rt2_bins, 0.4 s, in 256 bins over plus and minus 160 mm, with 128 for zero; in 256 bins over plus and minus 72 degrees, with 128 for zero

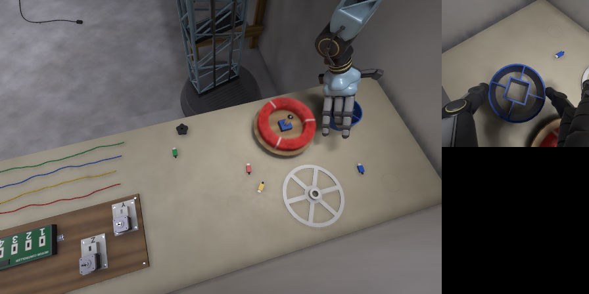R 665 92 86, 47 30 -83, 54 -84 0, 115, tips 0 -66 180, 30 126 156, 0 72 180, -30 125 157. Base. Camera 774 -499 726, -29 20 -94, 51 86 2

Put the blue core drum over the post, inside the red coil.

0 117 97 184 128 128 116 88 128 128 128 128 128 128 128 128 128 128 128 128 128 128 128
